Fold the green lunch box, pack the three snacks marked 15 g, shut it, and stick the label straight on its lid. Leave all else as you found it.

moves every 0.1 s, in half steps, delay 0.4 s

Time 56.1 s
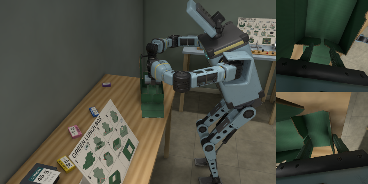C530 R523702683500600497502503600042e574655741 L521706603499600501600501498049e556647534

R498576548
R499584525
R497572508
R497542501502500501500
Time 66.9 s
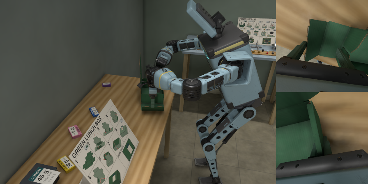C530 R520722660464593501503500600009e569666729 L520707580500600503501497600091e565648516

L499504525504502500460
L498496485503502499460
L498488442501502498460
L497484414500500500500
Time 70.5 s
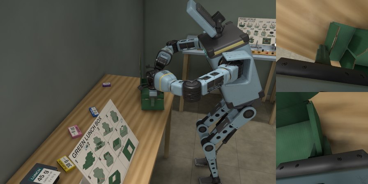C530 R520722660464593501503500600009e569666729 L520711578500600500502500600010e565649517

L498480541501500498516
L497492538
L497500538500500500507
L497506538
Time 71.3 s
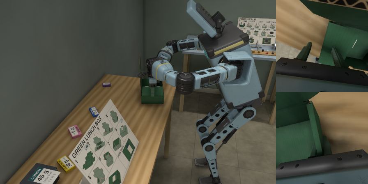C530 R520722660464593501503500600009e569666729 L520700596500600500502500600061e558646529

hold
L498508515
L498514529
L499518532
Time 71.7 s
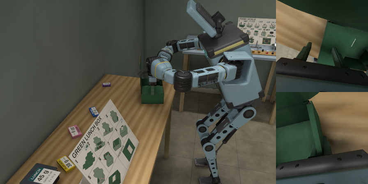C530 R520722660464593501503500600009e569666729 L520700599500600500502500600062e557645531

L499518525500500500503
L497524517
L496530510500500500495
L497532501
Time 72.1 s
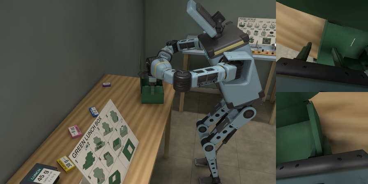C530 R520722660464593501503500600009e569666729 L521702603500600500502500600061e556646535

L499532497500500500488
L498530492
L498528492500500500489
L497526489
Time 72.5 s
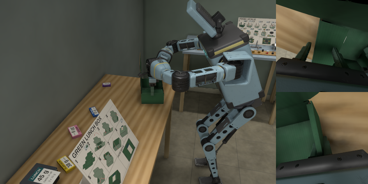C530 R520722660464593501503500600009e569666729 L521708606500600500502500600059e555649537

L497522489500500500491
L497518489
L496514488499500502489
L493514489499500513500
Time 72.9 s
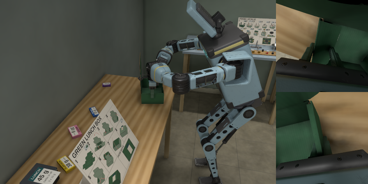C530 R520722660464593501503500600009e569666729 L521713604500600500502500600042e556652536

L489514488499500525500e508494476
L486514489499500532500
L486514489499500535500
L486512489499498535500
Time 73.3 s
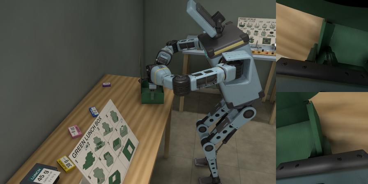C530 R520722660463593501502500600009e569666729 L521715603495600501502499600023e557653533

L487514490499498532493
L489516488498500522500
L491518485
L493518484
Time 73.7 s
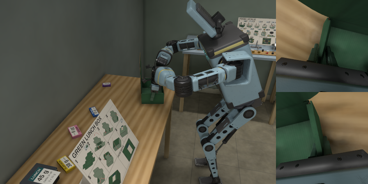C530 R520722660463593501502500600009e569666729 L519717602472596502502499600023e559653528

L496516483
L496518483
L497520486
L497524486
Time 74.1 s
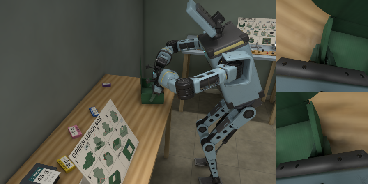C530 R520722660463593501503500600009e569666729 L518719601462593502503499600017e560655526

L497524486
L497528486
L497534486
hold
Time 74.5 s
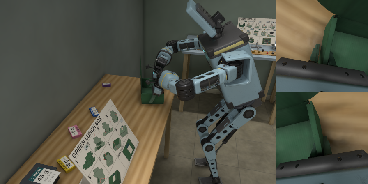C530 R520722660463593501503500600009e569666729 L518721600462592502503499600017e560656526

hold
hold
R497510501501498503516 L494514494499500502508
R497502501 L494502501e496494507
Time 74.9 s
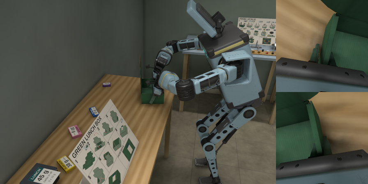C530 R520722660463593501503500600009e569666729 L518722600463593502502499600017e560657526

L492500505
R496496500499500502500 L495496504499500502500
R497472501499500490500 L497466501500500488500
R497438501500500477500 L497428501500500474500
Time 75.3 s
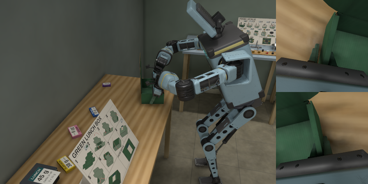C530 R520722660464593501502500600024e569666729 L518722600464593501502500600025e560656527

R500408500499500467500 L500396500498498461500
R502396504501500461535 L503388495499502457540e488440519
R504392517500500462500 L503404462499516467540
R503398533500500469500e492442497 L502436421500530481540
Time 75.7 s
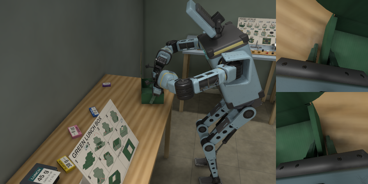C530 R519715660471596501502500600025e568662728 L517714600472596501502500600025e559652528

R502414553500500481500 L496476392503538495529
R501430567 L487504381504542505500
R502450565501500498500e521460541 L477530382504544509500
R502462550e522458537 L468538388504546509500
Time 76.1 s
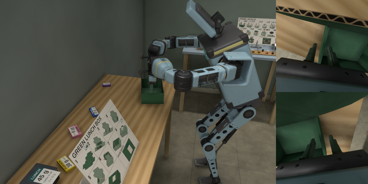C530 R520693664497600500502500600060e564650726 L518695592496600501513500599053e560642525

R501480529 L463542392504544509500
L462542399504540509500
L468536419504534509500e530510471
L477526439502526508500
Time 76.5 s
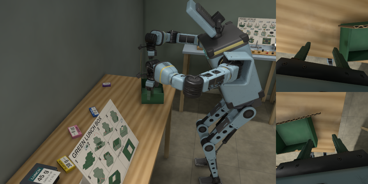C530 R520680676500600500502500600060e568642734 L513699567491599506544498590068e571645508

L488512467500514504500
L496506488
hold
hold
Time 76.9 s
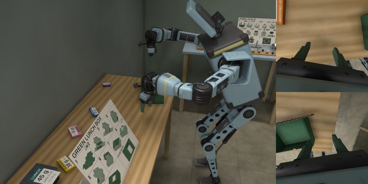C530 R520680677500600500502500600060e569641734 L507705550488599511564499577068e578648501

hold
hold
L502500501
R502500501
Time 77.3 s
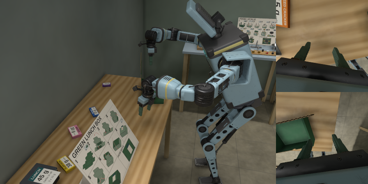C530 R520680677500600500502500600060e569641734 L506707547487599511567500575068e579648501

hold
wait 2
B504502495
B513506482
B523510468
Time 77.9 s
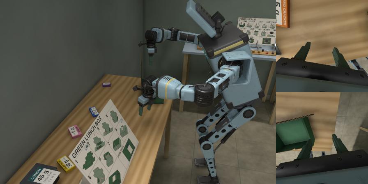C530 R521680677500600500502500600060e569641734 L506706548487599511567500575068e579648501

L496506500 B527511464
B520508474
hold
B501500498
B499500499
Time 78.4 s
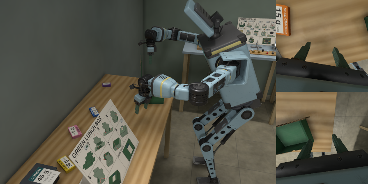C530 R517680684500600500510500600060e569641737 L492707556488598512572500569068e561648504

B501501497
B503501496
B505502494
B506502493
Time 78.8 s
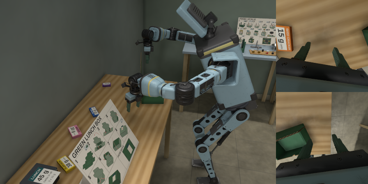C530 R517679687500600500512500599060e569641738 L490706559488598513574500568068e556648505

B506503492
B506503491
B507503490
B508503490
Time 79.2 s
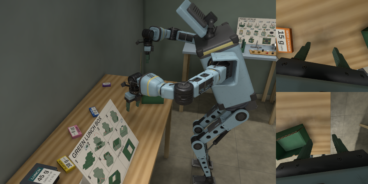C530 R515680688500600500513500599060e569641739 L487706560488599513574500567068e553648506

R500500500 B508503489
B509504488
B509504487
B509504487
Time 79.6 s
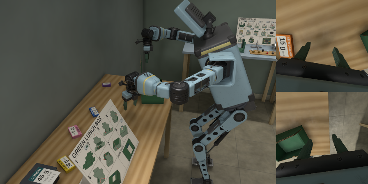C530 R514680690500600500516500599060e570641740 L482706564489599513576500565068e546648507

B509504487
B510504487
B510504486
B510505486
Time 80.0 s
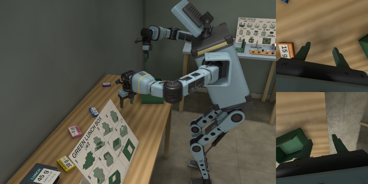C530 R513680694500600500520500598060e570641742 L476707568489599513579500562068e538648510

B510505486
B510504487
B510504487
B510504487
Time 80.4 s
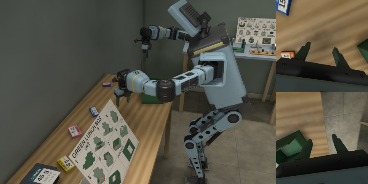C530 R511680698500600500524500597060e571641743 L470707574490599514581500559068e529648513

B509504487
B509504488
B508503489
B507503490
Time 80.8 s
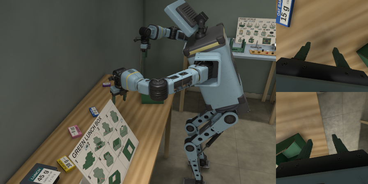C530 R510680702500600500527500596060e571641745 L463707580490599514583500555068e520648516

B507503490
B507503491
B506503492
B505502493
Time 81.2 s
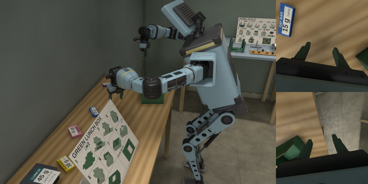C530 R509680706500600500531500595060e572641746 L457707586491599515585500552068e513648519

B504502494
B503501496
B502501497
hold
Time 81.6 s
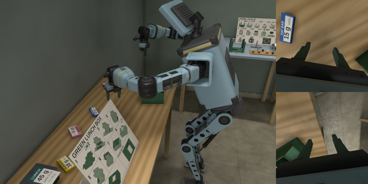C530 R508680708500600500534500594060e572641747 L454707589491599515587500550068e508648522

B501500499
hold
hold
hold
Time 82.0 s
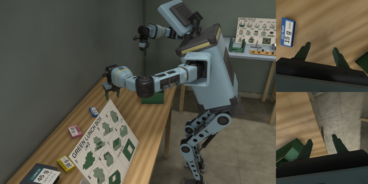C530 R508680709500600500534500594060e572641747 L453707591492599515587500549068e506648523

hold
hold
hold
hold
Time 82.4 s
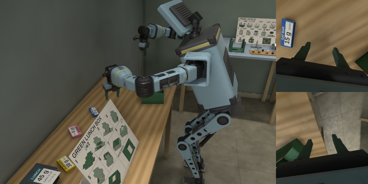C530 R508680709500600500535500594060e572641748 L452707591492599515587500549068e506648523

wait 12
L476500482
L447500465502502501500
L427500450503504502500
L419500445503506502500
L419498445
L426498452502504501500
L438498459
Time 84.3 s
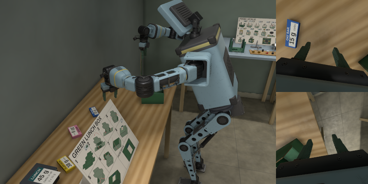C530 R508680709500600500535500594060e572641748 L443707585491598516588500548068e505649524

L453500469501502503500
L473498483
hold
hold
